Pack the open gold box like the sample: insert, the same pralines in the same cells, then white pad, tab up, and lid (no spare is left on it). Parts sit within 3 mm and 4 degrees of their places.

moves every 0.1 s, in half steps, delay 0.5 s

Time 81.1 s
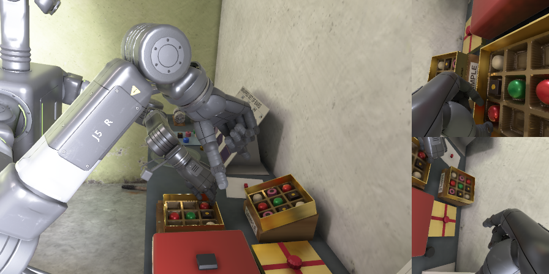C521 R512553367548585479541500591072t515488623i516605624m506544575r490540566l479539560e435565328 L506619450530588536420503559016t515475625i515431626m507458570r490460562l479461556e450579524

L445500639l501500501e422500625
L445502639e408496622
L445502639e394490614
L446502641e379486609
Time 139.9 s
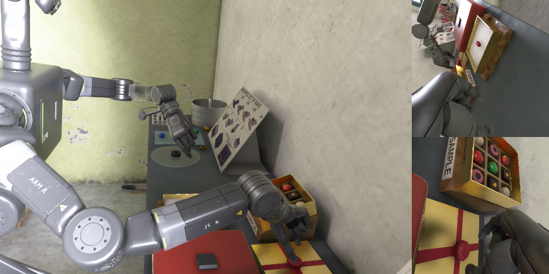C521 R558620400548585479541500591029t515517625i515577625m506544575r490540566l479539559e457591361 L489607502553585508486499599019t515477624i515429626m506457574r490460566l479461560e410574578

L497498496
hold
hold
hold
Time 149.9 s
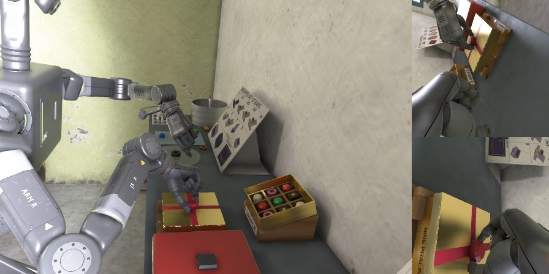C521 R495618438547585476545500589025t513519624i515573625m506544567r490541560l479540555e446602356 L489607502552585508486499599019t515477624i515429626m506457574r490460566l479461560e410575578

R501428463t500507500i500493500m500500499r500499502l501499501
R504434434t499502500i499498500m500500501r500499502l500499501
R508446413t499502500i499498500e471448426
R511460398t499498500m500500501
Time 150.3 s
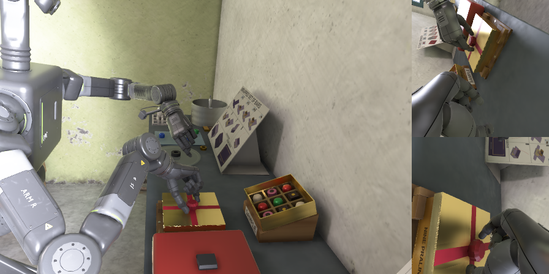C521 R496618438547585476545500589031t515516624i515579625m506544573r490541562l478540558e447601356 L489607502552585508486499599019t515477624i515429626m506457574r490460566l479461560e410575578

R510466394i500499500
R508470395
R509472398
R509476411
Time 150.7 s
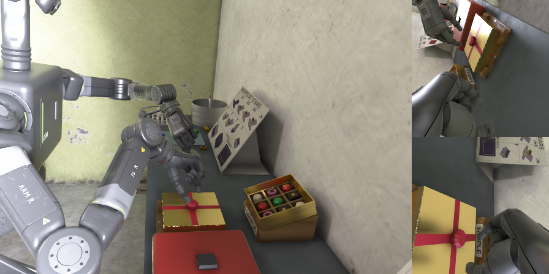C521 R496605429547585476545500589025t516520624i515576625m506544574r490540565l479539559e446593347 L489607503552585508486499599019t515477624i515429626m506457574r490460566l479461560e410574578

R506480427
R503486453
hold
R499496496
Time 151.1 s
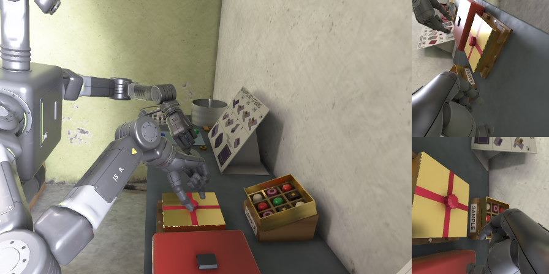C521 R498599408547585476545500589027t515518624i515576625m506544574r490540565l478539559e433582331 L489607502552585508486499599019t515477624i515429626m506457574r490460566l479461560e410574578

hold
hold
hold
hold
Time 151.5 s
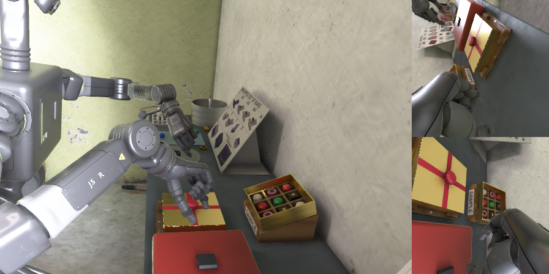C521 R500595395547585476545500589027t515518624i515576625m506544574r490540565l478539559e424575324 L489607502552585508486499599019t515477624i515429626m506457574r490460566l479461560e410575578

hold
hold
hold
hold
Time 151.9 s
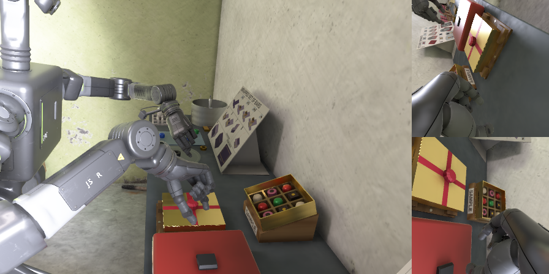C521 R500595395547585476545500589027t515518624i515576625m506544574r490540565l478539559e424575324 L489607502552585508486499599019t515477624i515429626m506457574r490460566l479461560e410574578

hold
hold
hold
hold
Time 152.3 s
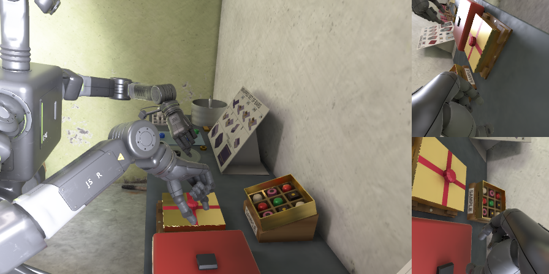C521 R500595395547585476545500589027t515518624i515576625m506544574r490540566l478539559e424575324 L489607502552585508486499599019t515477624i515429626m506457574r490460566l479461560e410574578

done
